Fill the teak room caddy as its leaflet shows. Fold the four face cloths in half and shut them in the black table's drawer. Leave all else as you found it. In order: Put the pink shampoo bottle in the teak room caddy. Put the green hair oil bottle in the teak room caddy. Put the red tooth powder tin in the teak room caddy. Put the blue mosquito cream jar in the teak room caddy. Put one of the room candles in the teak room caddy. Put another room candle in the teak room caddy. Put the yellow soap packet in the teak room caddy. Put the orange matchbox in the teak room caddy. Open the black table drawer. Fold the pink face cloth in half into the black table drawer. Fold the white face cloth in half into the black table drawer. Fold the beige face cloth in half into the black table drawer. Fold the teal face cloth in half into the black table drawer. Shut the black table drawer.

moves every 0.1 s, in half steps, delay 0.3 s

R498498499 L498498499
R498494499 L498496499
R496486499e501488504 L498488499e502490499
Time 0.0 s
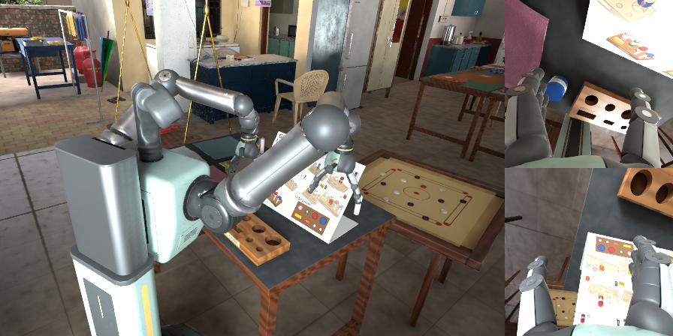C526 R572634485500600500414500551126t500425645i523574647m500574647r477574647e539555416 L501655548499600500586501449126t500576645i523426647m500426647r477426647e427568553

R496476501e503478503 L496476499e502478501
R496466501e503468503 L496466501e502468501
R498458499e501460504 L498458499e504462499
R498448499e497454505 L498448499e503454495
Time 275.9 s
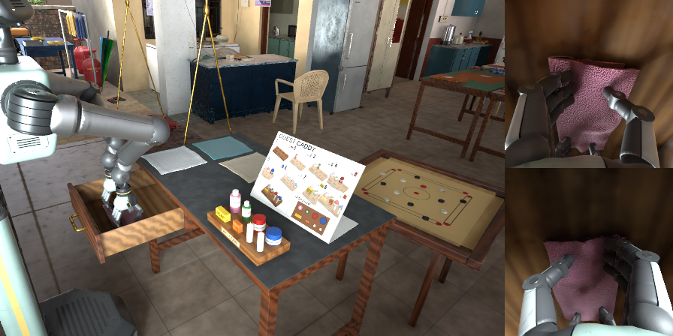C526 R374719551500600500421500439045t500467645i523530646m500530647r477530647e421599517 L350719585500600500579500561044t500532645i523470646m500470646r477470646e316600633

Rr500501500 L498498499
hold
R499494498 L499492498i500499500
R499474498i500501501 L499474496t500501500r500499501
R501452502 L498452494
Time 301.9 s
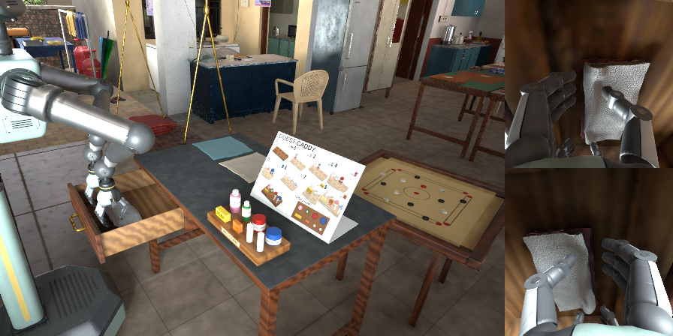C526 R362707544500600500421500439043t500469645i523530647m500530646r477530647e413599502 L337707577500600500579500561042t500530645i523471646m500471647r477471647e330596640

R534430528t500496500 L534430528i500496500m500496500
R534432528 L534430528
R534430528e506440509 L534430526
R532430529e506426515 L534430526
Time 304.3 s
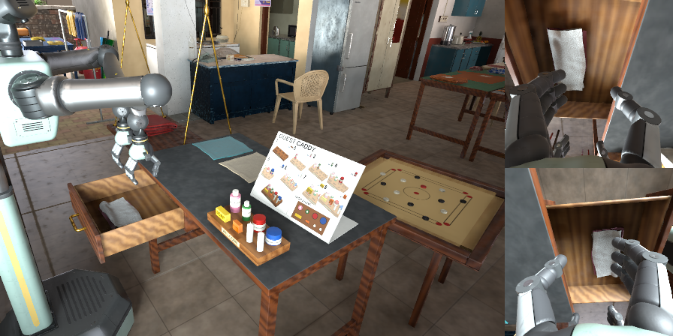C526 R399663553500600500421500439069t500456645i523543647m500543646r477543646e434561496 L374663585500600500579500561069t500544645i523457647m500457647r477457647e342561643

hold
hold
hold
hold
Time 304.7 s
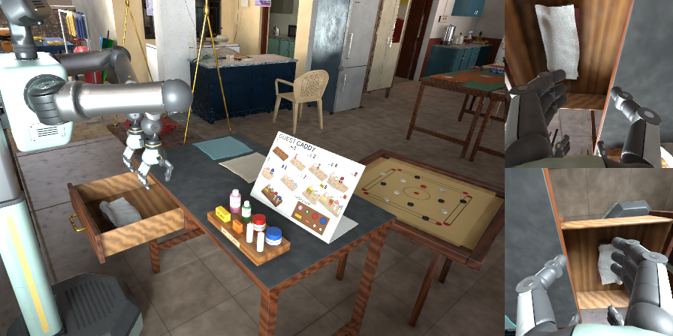C526 R410663547499600500421499439069t500456645i523543647m500543646r477543646e444560492 L385663579500600500579500561069t500544645i523457647m500457647r477457647e352561639

hold
hold
hold
R494496502
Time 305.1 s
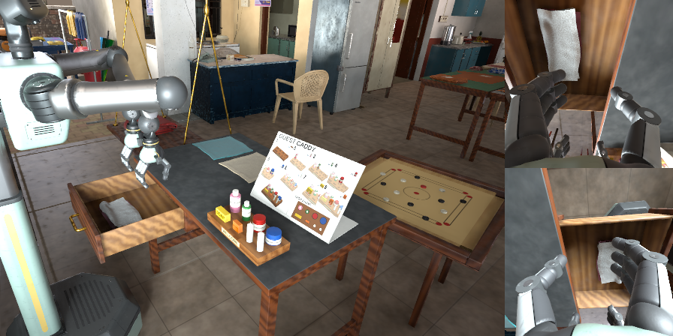C526 R409663547500600500421500439069t500456645i523543647m500543646r477543646e443561491 L384663580500600500579500561069t500544645i523457647m500457647r477457647e352561639

hold
R503500505 L504498507
R520500520503500497500 L515498527503500497500
R535498538504500493500 L526500551506500492500
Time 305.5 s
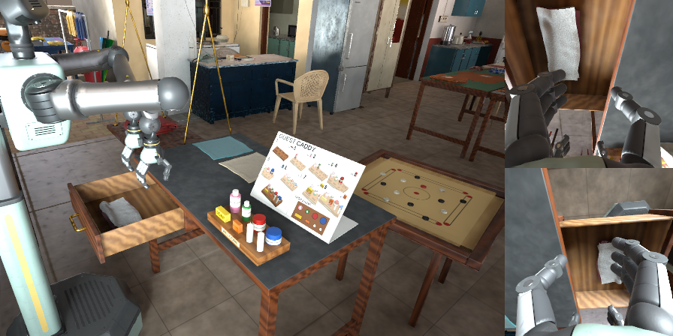C526 R409663547500600500421500439069t500456645i523543647m500543646r477543646e443561491 L384663580500600500579500561069t500544645i523457647m500457647r477457647e352561639

R547498552506500490500 L535500571506500490500
R555498560508500490500 L540498583508500490500
R557498560510500489500 L542498582508500490500
R558498557509500487500e499496521 L543498580509500487500
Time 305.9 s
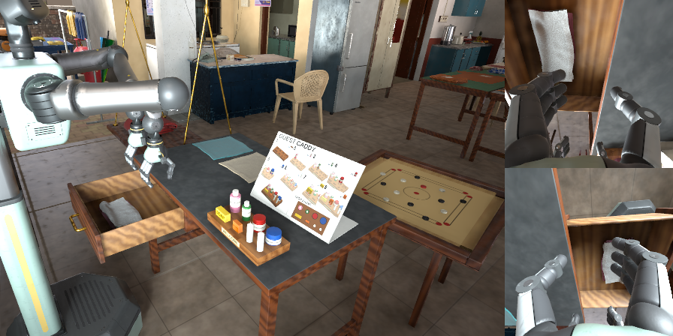C526 R413663552502600502421503439069t500456645i523543647m500543646r477543646e443561493 L387663586503600503579496561069t500544645i523457647m500457647r477457647e350560641

R558498557509500487500e498496525 L543498580509500487500
R558498557509500487500e497498528 L541500578510500489500
R556500556510500489500 L541500578510500489500
R555500554509500487500 L538500575507500488500e487500512
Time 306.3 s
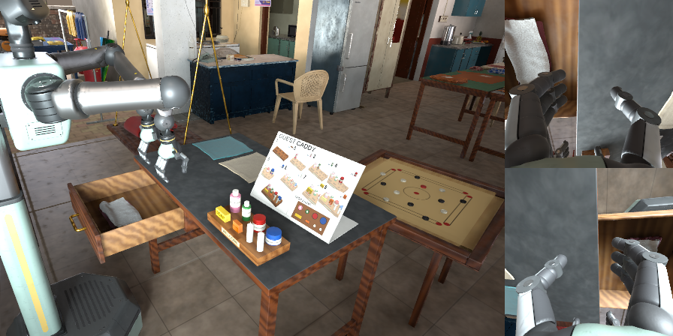C526 R426663565510599508422512439069t500456645i523543647m500543646r477543646e443560497 L397663604511599508579487560069t500544645i523457647m500457647r477457647e344559646

R555500552509500487500 L540498572509500487500e490500509
R554500550510500489500 L539500570509500487500e493500506
R557500551510500489500 L539500570508500490500e493504506
R555500552509500487500 L539500570510500489500
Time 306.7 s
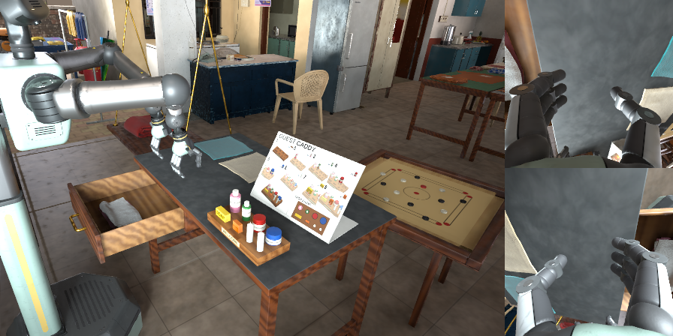C526 R440663578518597514423523440069t500456645i523543647m500543646r477543646e442561503 L407663621519597514577477559069t500544645i523457647m500457647r477457647e341558649

R554500550509500487500 L537502571509500487500
R554500548509500487500 L537502569509500487500
R552502548510500489500 L536500567509500487500
R551502547510500489500 L535500563508500490500
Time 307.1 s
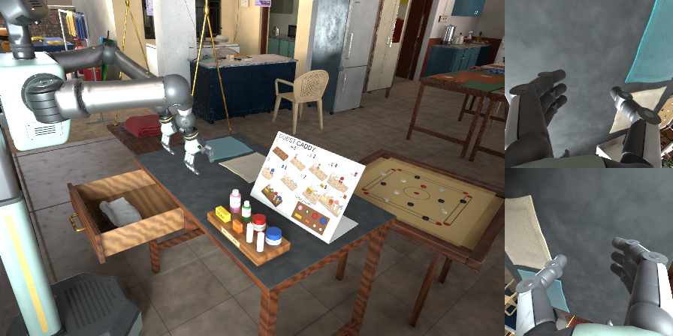C526 R454664591527594521426534443069t500456645i523543647m500543646r477543646e441563510 L418664638527594521575465557069t500544645i523457647m500457647r477457647e338560651

R553500544509500487500 L535502563508500490500
R553502544509500487500 L535502563509500487500
R553502546509500487500e487514537 L535504563509500487500
R551502545510500489500 L535502563510500489500
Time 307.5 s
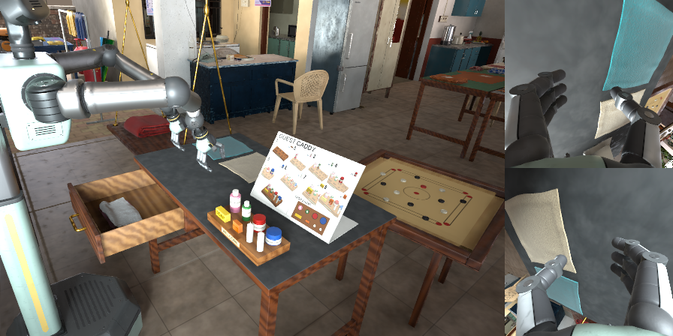C526 R465664600534590526428543445069t500456645i523543647m500543646r477543646e440565514 L425664652534590526572457555069t500544645i523457647m500457647r477457647e338562652

R551502545510498489500 L535502561510500489500
R552506540508500490500 L534508557508500490500
R552514540 L539514554504500493500
R547526539501500498500 L544524549503500495500e537558468
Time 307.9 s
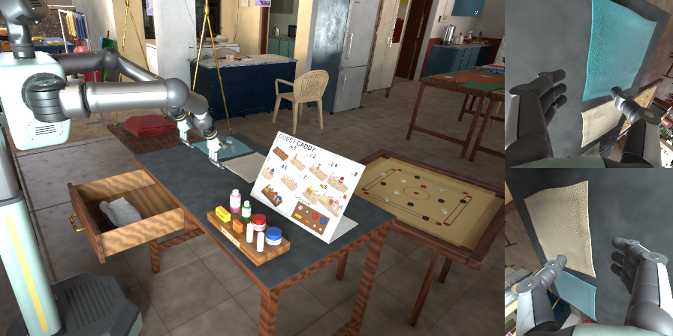C526 R477665611541585532432552448069t500456645i523543647m500543646r477543646e438568521 L434665666541585532568448551069t500544645i523457647m500457647r477457647e339565652

R545534536 L546534540
R537536530 L541540529
R528528520 L532530519
R517514510 L519518510
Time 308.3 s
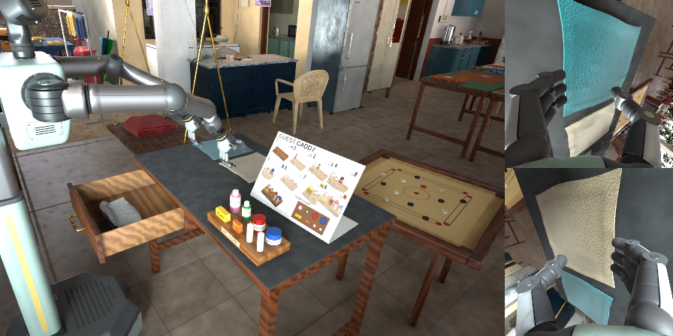C526 R489669620545583534435557450069t500456645i523543647m500543646r477543646e433575531 L443669678546582535565443549069t500544645i523457647m500457647r477457647e343573648

R505502503 L507506502
L498498499500498500500
hold
R495498495502500499500
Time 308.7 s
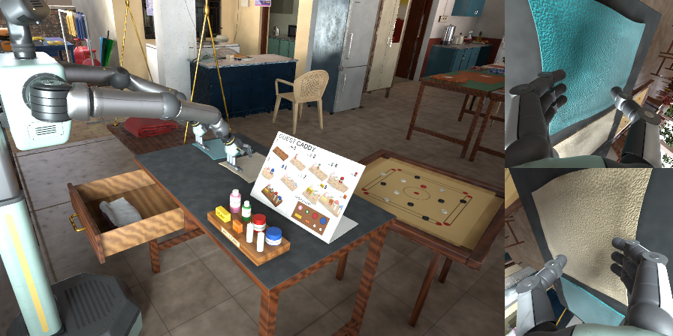C526 R496676626545583534435556449069t500456645i523543647m500543646r477543646e425585542 L451676684546582535565443549069t500544645i523457647m500457647r477457647e351584638

hold
hold
hold
R497496495
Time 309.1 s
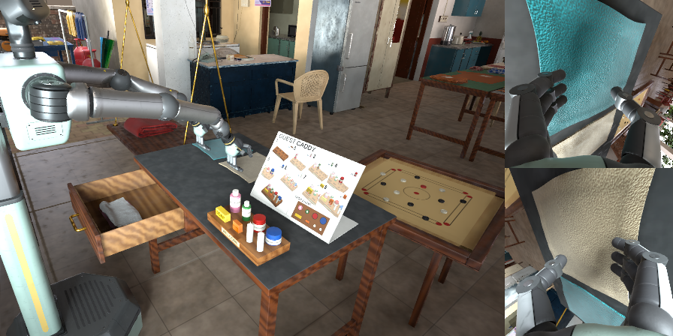C526 R496676626545582535435557450069t500456645i523543647m500543646r477543646e425586542 L451676684545582535565443550069t500544645i523457647m500457647r477457647e352585636

R496496493 L495496495
R496494491 L494494493
hold
R495496495
